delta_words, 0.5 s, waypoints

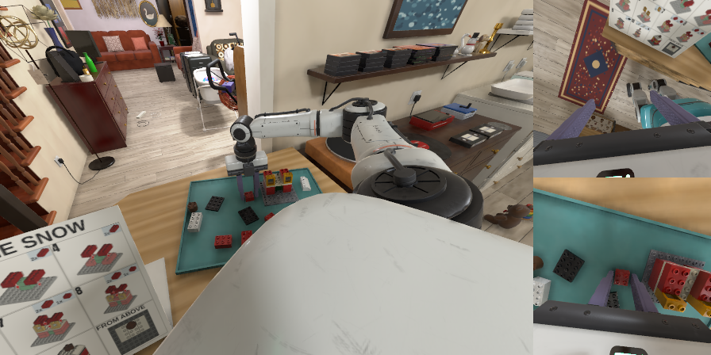R -64 507 504, 0 100 0, 96 0 28, 40. L -301 150 -210, 0 100 0, 50 0 87, 128. Base. Head -60 40. Camera 533, 0 65 76, 100 0 0

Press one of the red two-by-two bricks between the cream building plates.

R up 4 tipaway 0 close 20 L near 1 tipaway 0 B500500500 E500500
